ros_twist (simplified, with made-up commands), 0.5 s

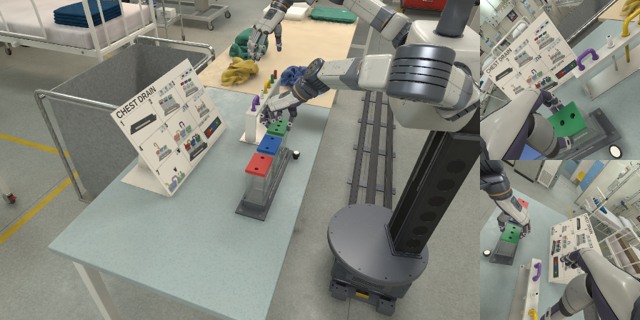R 575 -62 302, 0 0 -100, 61 80 0, 96, tips 15 -12 123, 21 106 124, 4 106 125, -13 107 122, -28 104 102. L 515 159 152, 1 0 -100, -98 21 -1, 49, tips 15 -15 124, 24 -79 125, 6 -80 125, -10 -43 56, -22 -42 50. Camera 515 1048 724, 11 -77 -63, -99 -14 0

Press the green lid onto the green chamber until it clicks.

right_twist: {linear: {x: 0.000, y: 0.000, z: 0.000}, angular: {x: 0.00, y: 0.00, z: 0.00}}
right_gripper: {position: 0.096}
right_thumb: {thumb_x: 0.000, thumb_y: 0.000, thumb_z: 0.000}
right_index: {index_x: 0.000, index_y: 0.000, index_z: 0.000}
right_middle: {middle_x: 0.000, middle_y: 0.000, middle_z: 0.000}
right_ring: {ring_x: 0.000, ring_y: 0.000, ring_z: 0.000}
right_little: {little_x: 0.000, little_y: 0.000, little_z: 0.000}
left_twist: {linear: {x: -0.001, y: 0.001, z: -0.014}, angular: {x: 0.00, y: 0.00, z: 0.00}}
left_gripper: {position: 0.034}
left_thumb: {thumb_x: 0.000, thumb_y: 0.000, thumb_z: 0.000}
left_index: {index_x: 0.000, index_y: 0.000, index_z: 0.000}
left_middle: {middle_x: 0.000, middle_y: 0.000, middle_z: 0.000}
left_ring: {ring_x: 0.000, ring_y: 0.000, ring_z: 0.000}
left_little: {little_x: 0.000, little_y: 0.000, little_z: 0.000}
